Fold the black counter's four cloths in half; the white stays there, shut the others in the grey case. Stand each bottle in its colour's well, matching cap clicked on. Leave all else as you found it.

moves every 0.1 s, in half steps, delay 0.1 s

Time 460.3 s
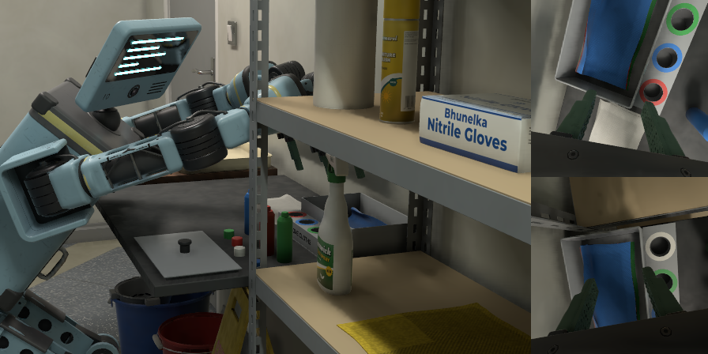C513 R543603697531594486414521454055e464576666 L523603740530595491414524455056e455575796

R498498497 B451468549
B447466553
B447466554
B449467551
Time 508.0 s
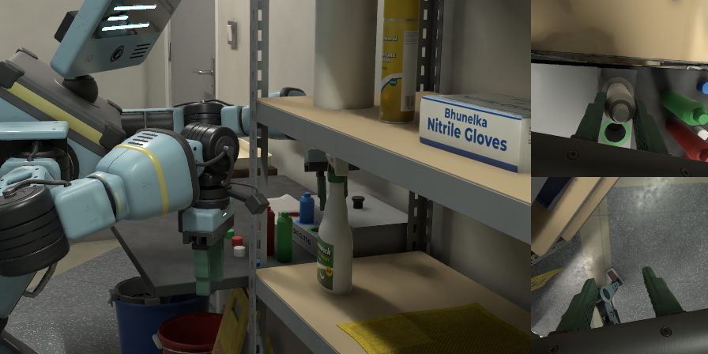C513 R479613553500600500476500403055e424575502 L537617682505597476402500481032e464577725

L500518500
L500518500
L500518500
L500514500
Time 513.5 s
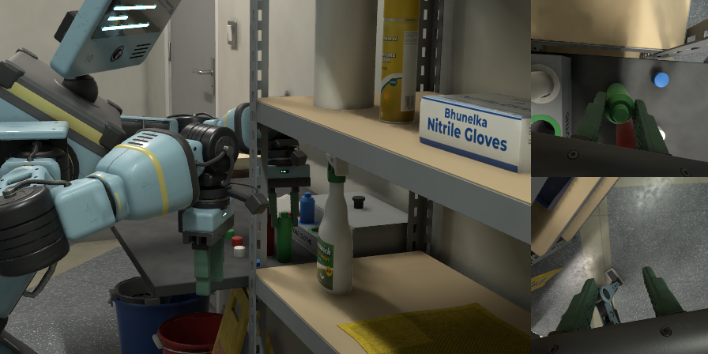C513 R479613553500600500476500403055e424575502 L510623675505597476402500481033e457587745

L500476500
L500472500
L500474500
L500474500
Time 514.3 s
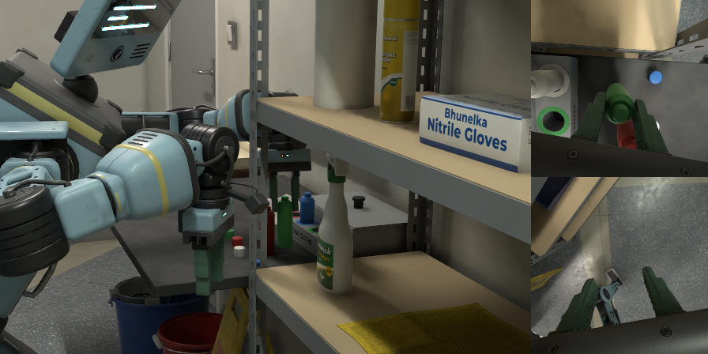C513 R479613553500600500476500403055e424575502 L511614677505597476402500481033e457582745

L525476554
L531482555
L533488548
L532494536
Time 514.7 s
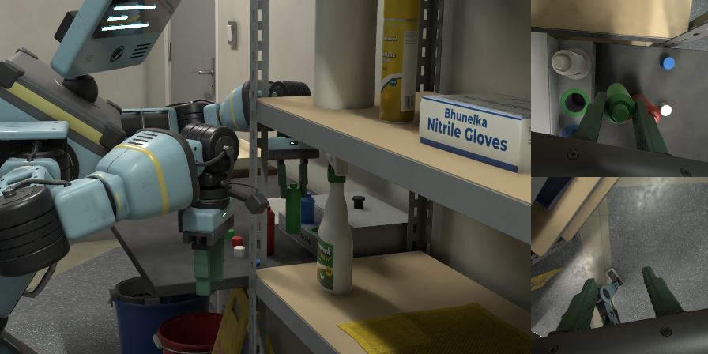C513 R479613553500600500476500403055e424575502 L517610688505597476402500481033e456579747

L528498526500500500500
L527500522
L527502522
L528504519500500500500
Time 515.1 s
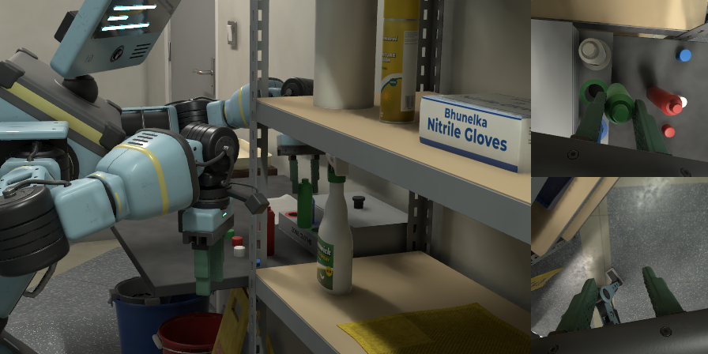C513 R479613553500600500476500403055e424575502 L524609694505597476402500481033e458578745

L527506517
L527508514
L524508511
L515506506
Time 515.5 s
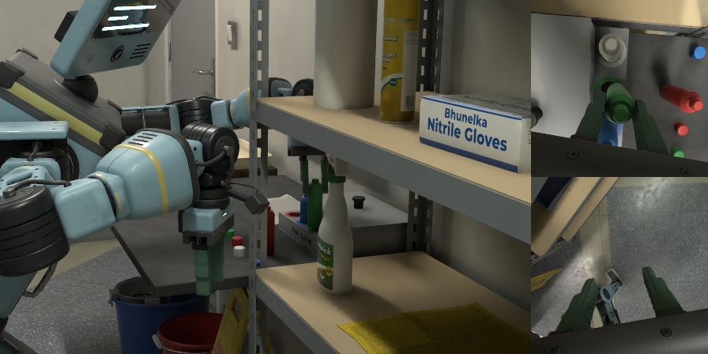C513 R479613553500600500476500403055e424575502 L530611697505597476402500481033e459577741

hold
hold
hold
hold
hold
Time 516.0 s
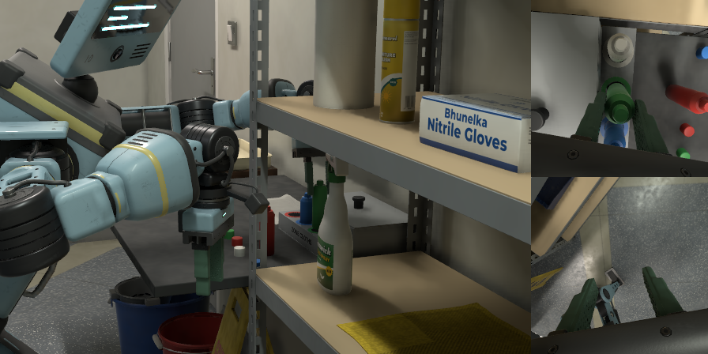C513 R479613553500600500476500403055e424575502 L531611698505597476402500481033e459577741

hold
L501500502501502502500
L501502502
L500504500
L499508498
L498510501
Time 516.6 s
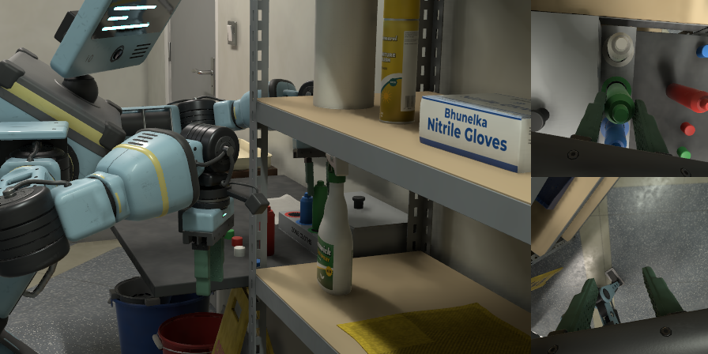C513 R479613553500600500476500403055e424575502 L531612698504597476402500482033e460577740

L500512500
L500514500
L500516500
L500516500
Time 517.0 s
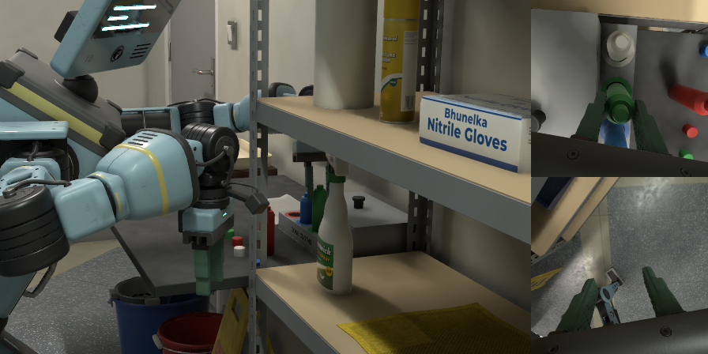C513 R479613553500600500476500403055e424575502 L531615698504597476402500482033e459579741

L500518500
L500518500
L500518500
L500518500
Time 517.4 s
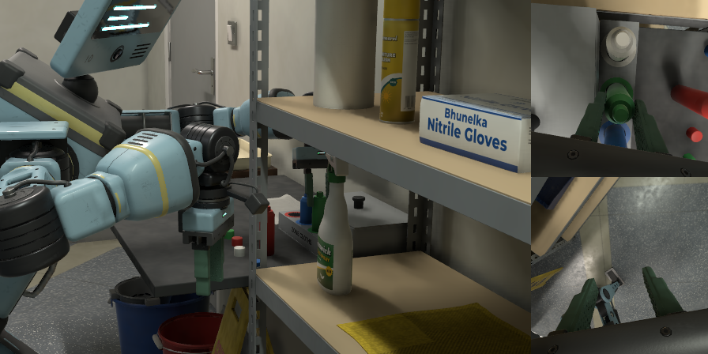C513 R479613553500600500476500403055e424575502 L531619698504597476402500482033e459581741

L500514500
L500510500
L500508500
L500508500
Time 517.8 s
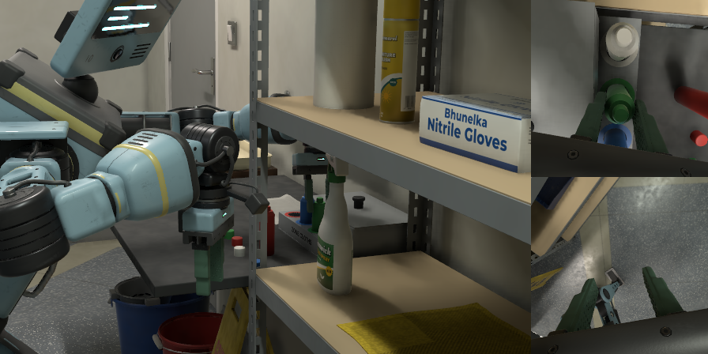C513 R479613553500600500476500403055e424575502 L531622698504597476402500482033e459582742

hold
hold
hold
L500500500500500500510
hold
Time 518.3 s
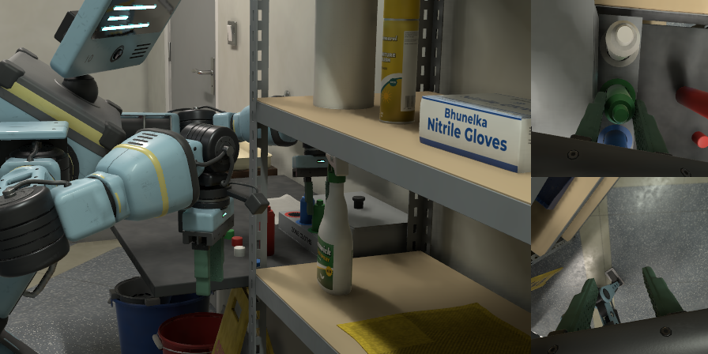C513 R479613553500600500476500403055e424575502 L531623698504597476402500482033e459583742

hold
hold
L500496500
L500490500
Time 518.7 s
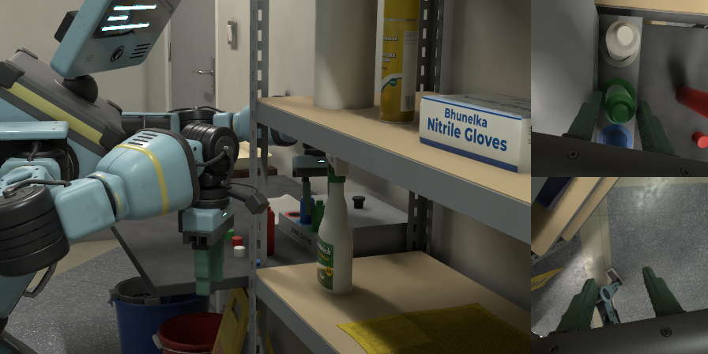C513 R479613553500600500476500403055e424575502 L531622698504597476402500482043e459583742

L500480500500500500503
L500470500
L500460500500500500504
L500454500
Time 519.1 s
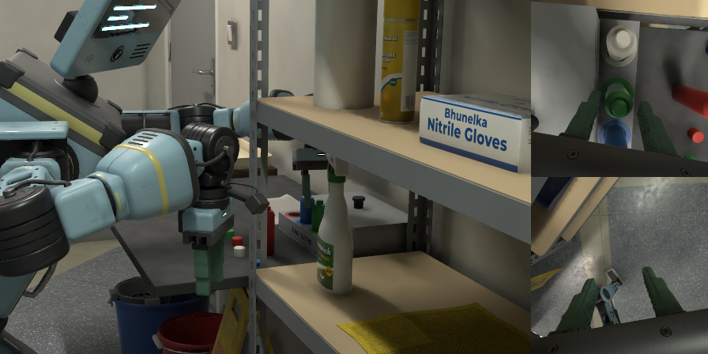C513 R479613553500600500476500403055e424575502 L531616698504597476402500482048e459579741

L500462500
L500480500
hold
L500500500
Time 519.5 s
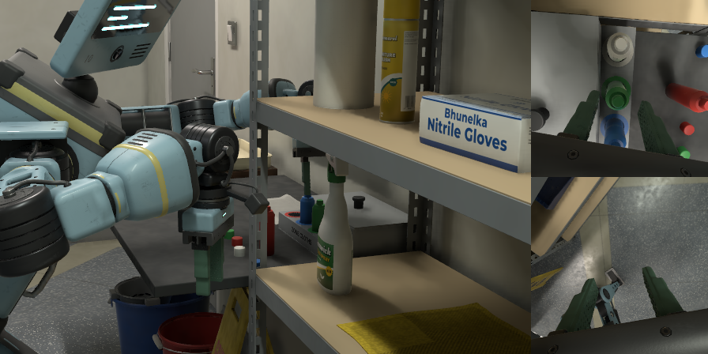C513 R479613553500600500476500403055e424575502 L531611698504597476402500482048e460577740

hold
L479500493
L443500479
L415500471500500500503
L408500468
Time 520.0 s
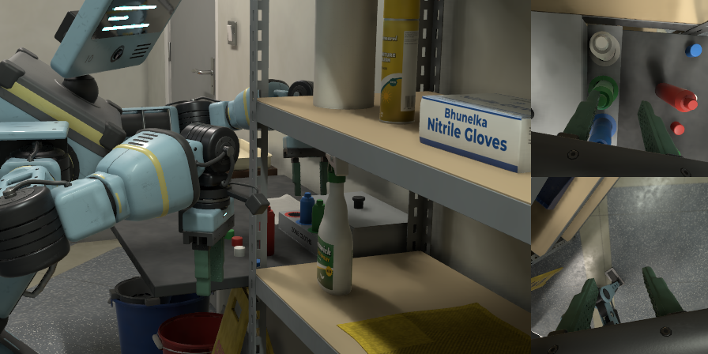C513 R479613553500600500476500403055e424575502 L520611694504597476402500482050e456580748

L415500471500500500500e471508547
L426502475e478508533
L441502481e483506524
L460504486
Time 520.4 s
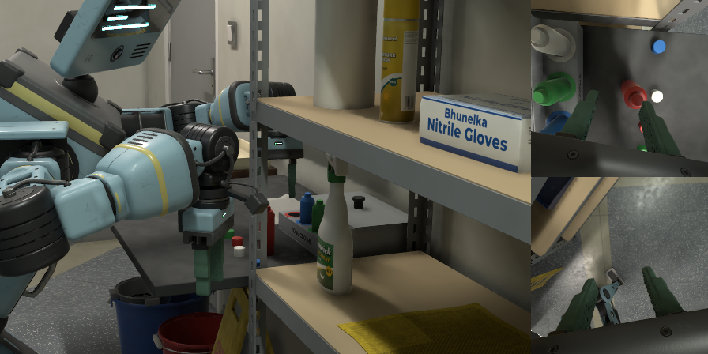C513 R479613553500600500476500403055e424575502 L504611689504597477402500482051e451581755

L477506490500500500503
L488514494
L496522498
L500530500
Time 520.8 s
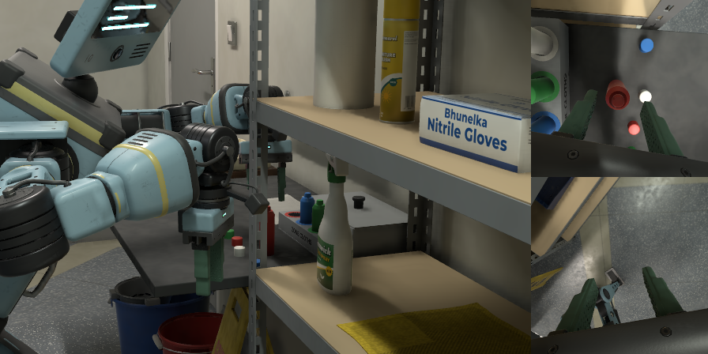C513 R479613553500600500476500403055e424575502 L501614687504597477402500482054e450583757

L501532502
L501532502
L500530500500500500497
L500524500
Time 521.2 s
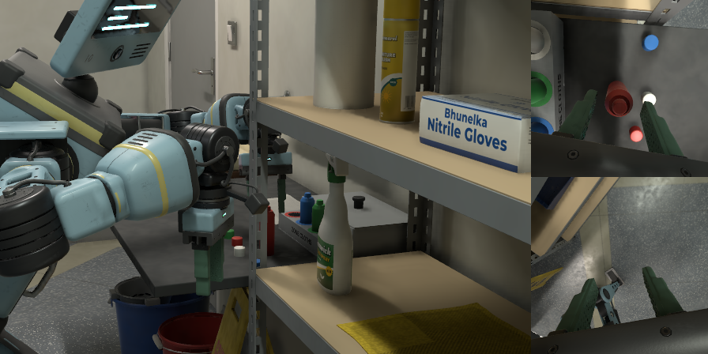C513 R479613553500600500476500403055e424575502 L501621688504597477402500482051e449587757

L500516500
L500508500
hold
hold
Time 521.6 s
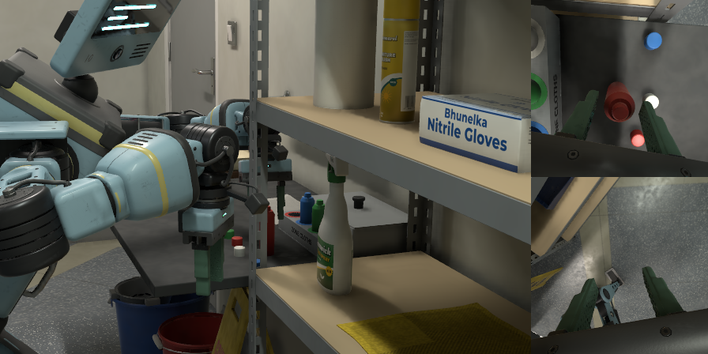C513 R479613553500600500476500403055e424575502 L501623688504597477402500482051e449588757

L500500500500500500496
hold
L500500500500500500496
hold
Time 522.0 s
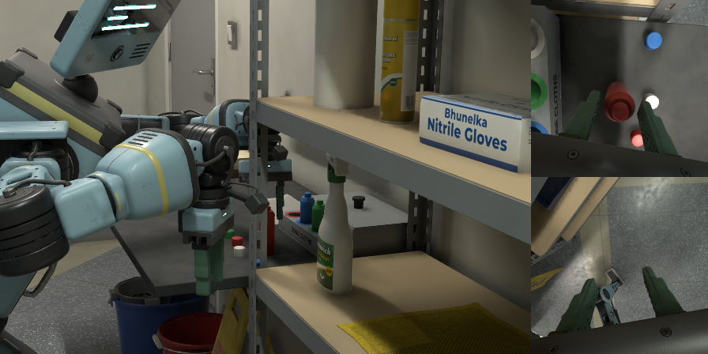C513 R479613553500600500476500403055e424575502 L501623688504597477402500482043e449588757

L500500500500500500496
hold
L500500500500500500496
hold
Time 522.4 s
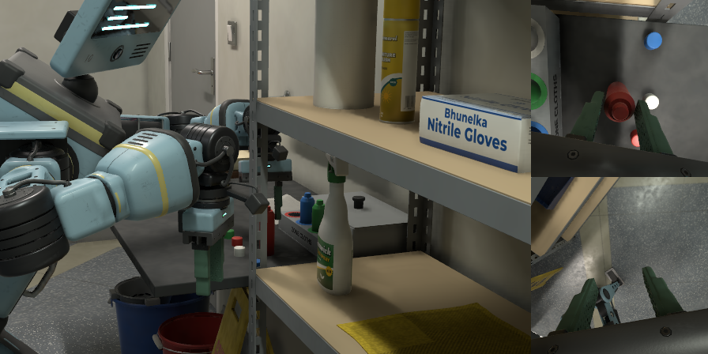C513 R479613553500600500476500403055e424575502 L501623688504597477402500482035e449588757

L500500500500500500496
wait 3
L500500500500500500496
hold
hold
L500488500
L499476498
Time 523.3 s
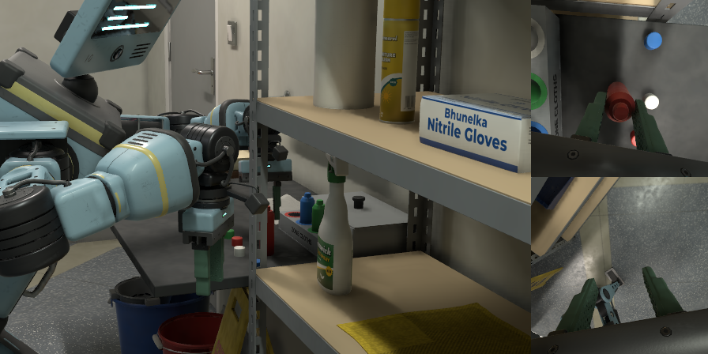C513 R479613553500600500476500403055e424575502 L501623688504597477402500482033e449587757

L500470497
L500472500
L501474502
L500478503
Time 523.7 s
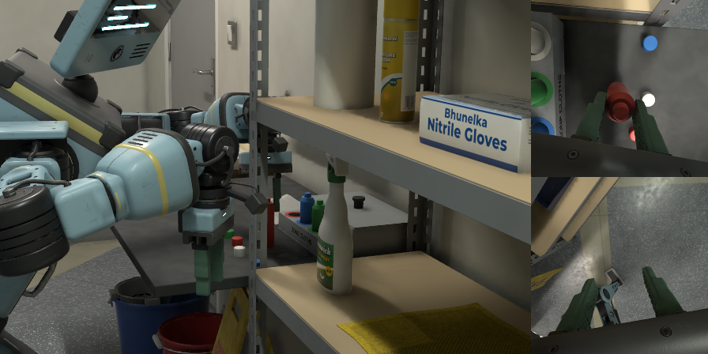C513 R479613553500600500476500403055e424575502 L501617688504597477402500482033e450584757

L503480513
L505480529
L508480552
L512480570498500501500
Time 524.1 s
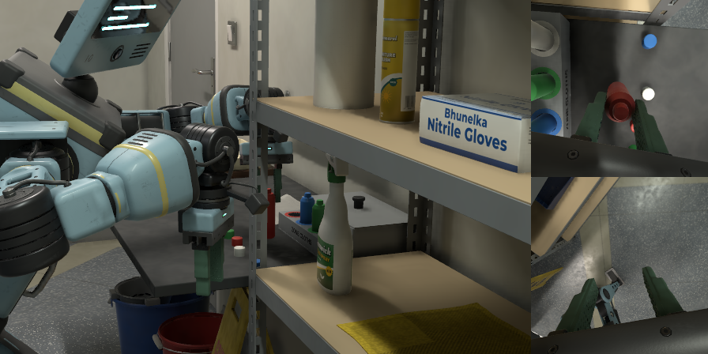C513 R479613553500600500476500403055e424575502 L502613692504597477402500482033e448582759

L516482582
L519486585
L520490579
L521494571
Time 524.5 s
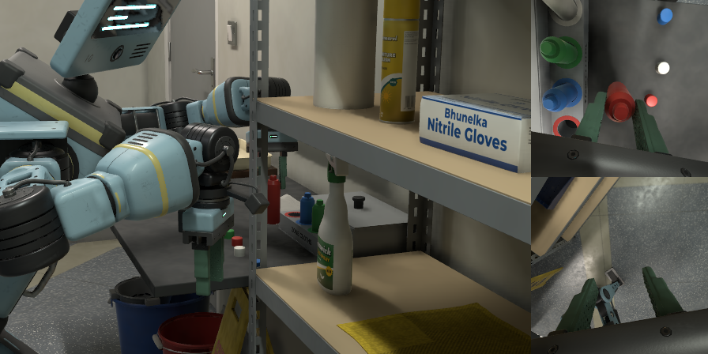C513 R479613553500600500476500403055e424575502 L506609709504597476402500482033e443581765

L522496557
L523498545
L522500541
L521502539
